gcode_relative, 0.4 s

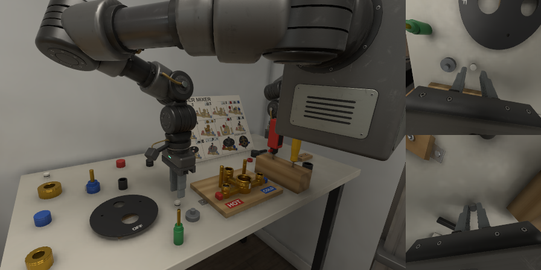R 376 -303 35, 0 0 -100, -60 80 0, 16. L 374 226 55, 0 0 -100, 99 -14 0, 31. Base. Camera -68 557 386, 69 -66 -29, -68 -73 4

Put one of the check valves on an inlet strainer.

T1 G91 G1 X15.1 Y31.5 Z81.0 A-0.3 B0.0 C5.4 S13.5
